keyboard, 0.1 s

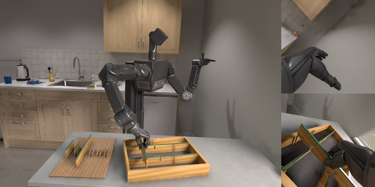R 22 488 843, 2 100 1, 94 -2 34, 1, tips 12 31 105, 18 46 106, 3 45 105, -11 41 103, -23 41 91. L 642 95 1678, 99 -3 12, 12 0 -99, 81, tips 13 10 103, 18 -89 104, 3 -90 105, -11 -90 102, -24 -88 86. Base. Camera 578, 1 24 97, 100 -3 0

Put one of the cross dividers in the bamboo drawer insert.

R> f2 x1
